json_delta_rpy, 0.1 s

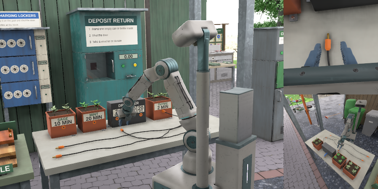R 633 -3 57, 54 -18 -82, -32 -95 0, 42. Base. Camera -748 1118 602, 72 -67 -20, -69 -73 -4

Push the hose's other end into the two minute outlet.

{"arm": {"position": {"x": 4.2, "y": 0.9, "z": -6.7}, "rotation": {"roll": -0.2, "pitch": -0.2, "yaw": -1.5}}}
